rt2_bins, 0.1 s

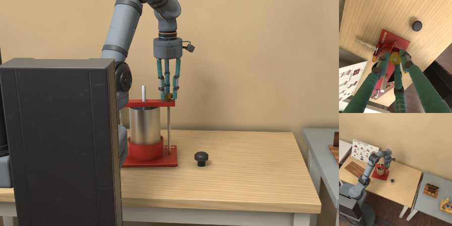R 571 -166 246, 0 0 -100, -29 -96 0, 32. Base. Camera -1083 -338 723, 95 10 -31, 10 -100 -1

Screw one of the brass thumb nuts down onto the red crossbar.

0 128 128 128 128 128 148 161 128 128 128
